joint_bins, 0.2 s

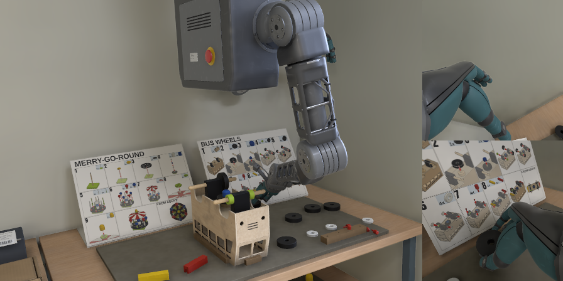R joints 9 8 -77 78 27 -21 34, 191 214 55, -40 49 -78, 76 65 1, 37, tips 15 11 125, 15 82 125, 6 44 64, -10 42 57. L joints 49 34 -27 125 40 -115 44, 495 190 552, 0 0 -100, -100 0 0, 96, tips 15 12 123, 21 -106 124, 4 -106 125, -13 -107 122. Torso joints 581. Base. Camera -603 -1075 589, 43 88 -19, 89 -45 -6

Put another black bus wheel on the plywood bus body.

125 133 132 167 97 89 137 54 129 144 124 130 112 124 128 128 130 128 128 129 128 128 128 128 128 128 128 255 128 128 128 128 128 128 128 128 128 128 128 128 128 128 128 128
